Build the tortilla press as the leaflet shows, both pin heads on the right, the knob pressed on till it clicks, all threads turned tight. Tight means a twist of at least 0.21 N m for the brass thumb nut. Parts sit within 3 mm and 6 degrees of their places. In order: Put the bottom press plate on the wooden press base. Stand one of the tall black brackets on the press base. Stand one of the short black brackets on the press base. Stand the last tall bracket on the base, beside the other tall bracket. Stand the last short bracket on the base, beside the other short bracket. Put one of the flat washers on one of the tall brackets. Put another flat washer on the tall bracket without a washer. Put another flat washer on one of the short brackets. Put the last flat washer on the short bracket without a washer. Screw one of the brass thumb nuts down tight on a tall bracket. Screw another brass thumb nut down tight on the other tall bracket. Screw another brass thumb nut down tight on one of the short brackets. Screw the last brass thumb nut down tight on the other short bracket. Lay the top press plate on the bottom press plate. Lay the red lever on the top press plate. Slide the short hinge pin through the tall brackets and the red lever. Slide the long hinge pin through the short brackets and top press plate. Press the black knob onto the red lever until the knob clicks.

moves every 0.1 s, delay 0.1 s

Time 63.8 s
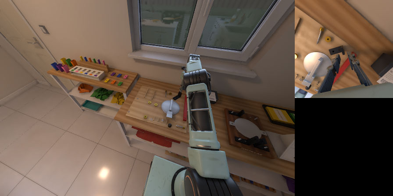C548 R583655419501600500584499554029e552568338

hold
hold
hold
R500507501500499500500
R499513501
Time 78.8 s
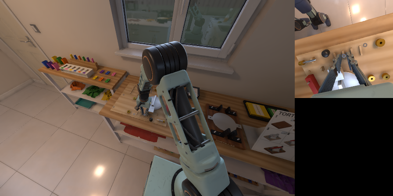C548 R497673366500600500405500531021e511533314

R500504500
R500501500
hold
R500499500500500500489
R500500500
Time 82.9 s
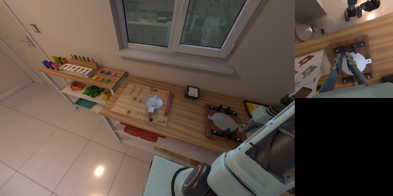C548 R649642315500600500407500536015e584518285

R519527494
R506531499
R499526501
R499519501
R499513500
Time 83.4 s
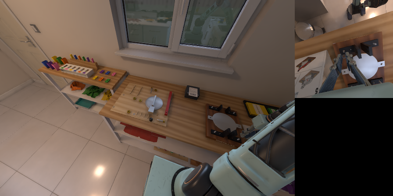C548 R656655312500600500407501536015e595526288

R499510500
R500505500
hold
hold
hold
R499506499500500501500e501504505
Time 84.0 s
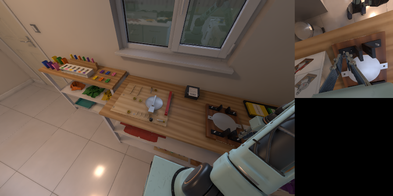C548 R656659312501600500407501536015e596528289

R499512498e504508506
R499514499499500501500e506508504
R500511498
R500509499
R500509500
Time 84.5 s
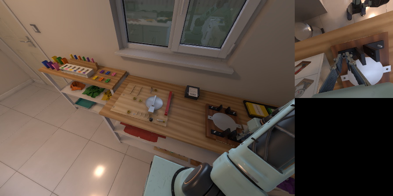C548 R656664312499600499407499536015e598531291

R500508500
R500507500
hold
hold
hold
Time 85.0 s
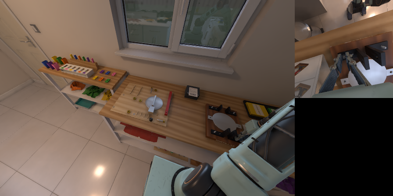C548 R656668312499600499407499536015e600534291

R500500500500500500510
R500500500500500500506
hold
hold
hold
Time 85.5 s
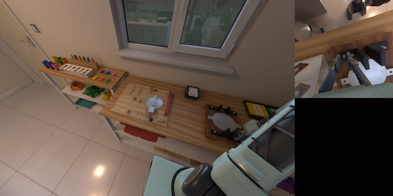C548 R656668312499600499407500536023e600533291

hold
R500496500
R500488500
R500476500500499500500
R500465500498496501500
R493459502496491501500
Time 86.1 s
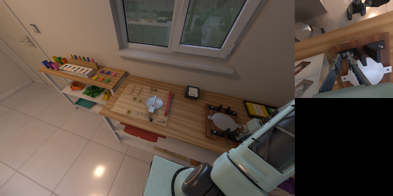C548 R656662312499600499407500536021e598530290

R481459505493485502500
R467468508491481502500
R456483512490480501500
R448496514490480501500
R447502514489480500500
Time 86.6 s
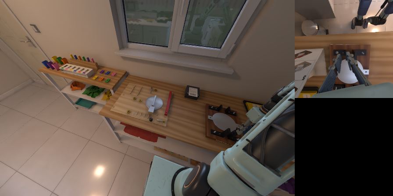C548 R643644315499599486400500508021e584520291

R448505514490479499500
R448505515490480499500
R447505514490480499500
R448505514491480498500
R448505514492480497500
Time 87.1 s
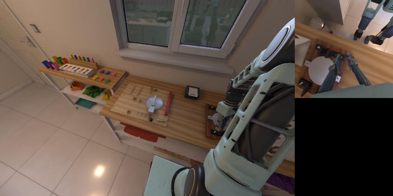C548 R614646323510595469405500469021e567517298

R447505515492480496500
R448506515492480495500
R448506515492480494500
R448505515492480494500
R449504515493480494500
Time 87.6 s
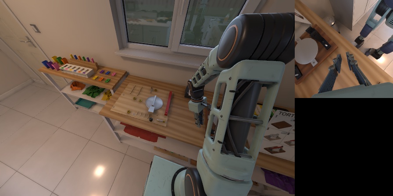C548 R585649332532587463424500435021e548519306

R448505515494480493500
R448505515495480493500e457514510
R448505515495480492500
R449505515496480492500
R448506515497480492500
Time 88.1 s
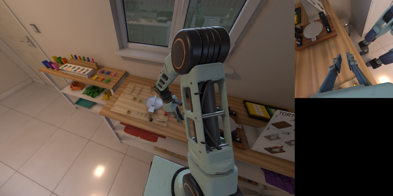C548 R557651341557576470454500411021e526525312

R449506515497480491500
R449507515498480491500
R452509515499481492500
R461514512500483493500
R475519508500486494500
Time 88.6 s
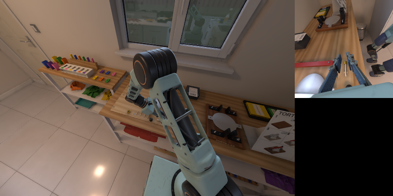C548 R532655348575565489486499401021e504537314

R488519504500491496500
R496516502500495498500
R500510500
hold
hold
